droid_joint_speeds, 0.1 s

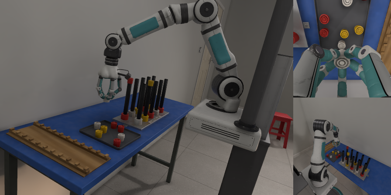R joints -27 25 98 0 56 -9, 547 252 186, 0 0 -100, 81 58 1, 25, tips 0 -20 145, 19 -6 145, 12 16 146, -12 17 146, -20 -5 146. Torso joints 606. Base. Camera -24 1056 475, 40 -88 -26, -88 -45 17

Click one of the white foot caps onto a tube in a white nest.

[0.22, -0.53, 0.34, 0.00, 0.19, -0.22, 0.94, 0.000, 0.000, 0.000, 0.000, 0.000, 0.000, 0.000, 0.000, 0.000, 0.000, 0.000, 0.000, 0.000, 0.000, 0.000, 0.000, 0.000, 0.000, 0.00]
